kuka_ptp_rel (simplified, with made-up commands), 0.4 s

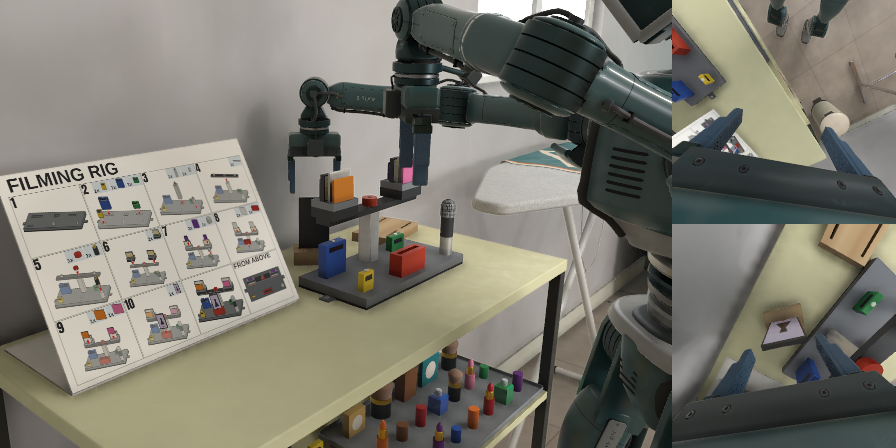R joints 86 55 -79 50 -97 95 83, 543 -515 172, 0 0 -100, -100 -4 0, 85. L joints 114 12 -89 87 -67 97 -103, 417 -12 323, 0 0 -100, 0 100 0, 110. Torso joints 483. Base. Camera 597 971 534, -7 -96 -29, -100 7 1

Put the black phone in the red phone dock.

R: PTP_REL {A1 -1.08, A2 -0.04, A3 -0.02, A4 -0.11, A5 0.10, A6 -1.09, A7 -0.06}
L: PTP_REL {A1 -0.02, A2 -0.05, A3 -0.01, A4 -0.10, A5 -0.01, A6 0.02, A7 -0.05}
